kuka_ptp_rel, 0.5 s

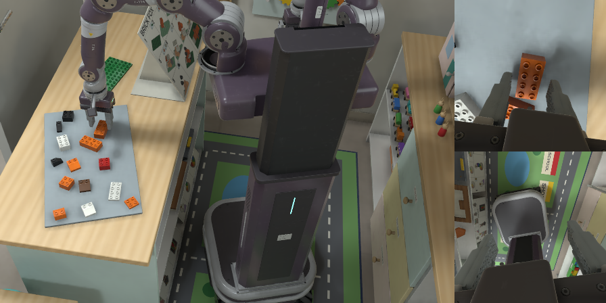R joints -14 22 32 119 0 7 14, 329 -119 958, 0 0 -100, 0 -100 0, 94. L joints 75 53 31 86 -1 10 -93, 154 545 828, 0 0 -100, -32 -95 0, 48. Torso joints 808. Base. Camera -1070 444 2065, 64 -17 -75, -18 -98 6

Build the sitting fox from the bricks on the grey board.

R: PTP_REL {A1 0.02, A2 0.00, A3 0.00, A4 0.00, A5 0.03, A6 -0.01, A7 -0.05}
L: PTP_REL {A1 0.04, A2 2.24, A3 0.07, A4 -1.72, A5 -0.08, A6 -0.59, A7 0.04}
